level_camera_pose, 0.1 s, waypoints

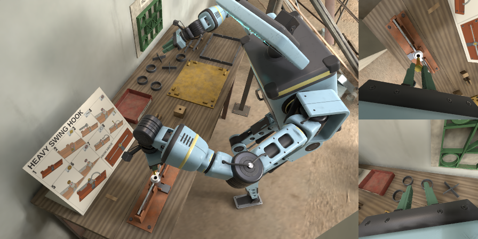R -73 833 1196, -81 58 -4, -5 0 100, 30. L -87 815 463, 1 100 1, -36 0 93, 18. Base. Camera 1001, 1 77 64, 100 -1 0
R482708549419558496495500600030 L478704366501600501464500593018 B500500500

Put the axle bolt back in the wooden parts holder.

L478704366502600500423501564000
